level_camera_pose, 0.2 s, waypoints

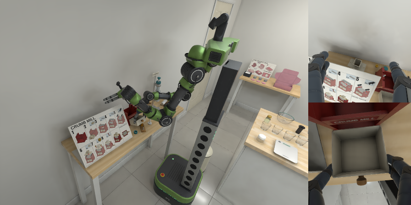R -32 886 1104, -5 100 6, 65 -1 76, 103, tips 0 -60 145, 12 60 147, -12 61 146. L -229 609 991, -71 58 40, 49 0 87, 126, tips 0 75 145, 12 -74 147, -12 -74 147. Base. Camera 981, 6 53 84, 99 -11 0
R492721526495600506565499576103t500500500i500500500m500500500 L443652498429558540549500587126t500500500i500500500m500500500 B500500500

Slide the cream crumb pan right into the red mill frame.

R490722527493600507564499577088t500522502i500481501m500480502
